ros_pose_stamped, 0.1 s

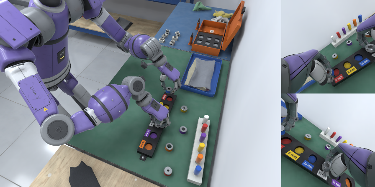R 525 -45 37, 0 0 -100, 100 1 0, 22, tips 15 30 124, 24 67 125, 5 67 124, -10 43 56. L 513 134 70, 0 0 -100, -100 -1 0, 23, tips 16 -29 124, 24 -66 125, 6 -67 125, -10 -43 55. Base. Camera 648 -516 731, -27 63 -73, 92 40 0
right_pose: {position: {x: 0.5254, y: -0.0453, z: 0.0375}, orientation: {x: 0.704, y: 0.710, z: -0.002, w: 0.001}}
right_gripper: {position: 0.0224}
right_thumb: {thumb_x: 0.0150, thumb_y: 0.0295, thumb_z: 0.1235}
right_index: {index_x: 0.0242, index_y: 0.0671, index_z: 0.1249}
right_middle: {middle_x: 0.0055, middle_y: 0.0668, middle_z: 0.1244}
right_ring: {ring_x: -0.0100, ring_y: 0.0428, ring_z: 0.0557}
left_pose: {position: {x: 0.5127, y: 0.1341, z: 0.0704}, orientation: {x: 0.710, y: -0.704, z: 0.002, w: 0.000}}
left_gripper: {position: 0.0228}
left_thumb: {thumb_x: 0.0158, thumb_y: -0.0291, thumb_z: 0.1241}
left_index: {index_x: 0.0237, index_y: -0.0665, index_z: 0.1251}
left_middle: {middle_x: 0.0064, middle_y: -0.0674, middle_z: 0.1251}
left_ring: {ring_x: -0.0100, ring_y: -0.0433, ring_z: 0.0553}
base: {forward: 0.0000, left: 0.0000, turn_left: 0.000}

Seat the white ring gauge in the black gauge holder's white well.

right_pose: {position: {x: 0.5254, y: -0.0452, z: 0.0345}, orientation: {x: 0.704, y: 0.710, z: -0.001, w: 0.000}}
right_gripper: {position: 0.0078}
right_thumb: {thumb_x: 0.0161, thumb_y: 0.0397, thumb_z: 0.1209}
right_index: {index_x: 0.0226, index_y: 0.0622, index_z: 0.1236}
right_middle: {middle_x: 0.0063, middle_y: 0.0614, middle_z: 0.1226}
right_ring: {ring_x: -0.0100, ring_y: 0.0429, ring_z: 0.0556}
left_pose: {position: {x: 0.5126, y: 0.1342, z: 0.0708}, orientation: {x: 0.710, y: -0.704, z: 0.002, w: 0.000}}
left_gripper: {position: 0.0081}
left_thumb: {thumb_x: 0.0170, thumb_y: -0.0419, thumb_z: 0.1208}
left_index: {index_x: 0.0228, index_y: -0.0607, index_z: 0.1237}
left_middle: {middle_x: 0.0062, middle_y: -0.0605, middle_z: 0.1229}
left_ring: {ring_x: -0.0099, ring_y: -0.0433, ring_z: 0.0552}
base: {forward: 0.0000, left: 0.0002, turn_left: 0.000}
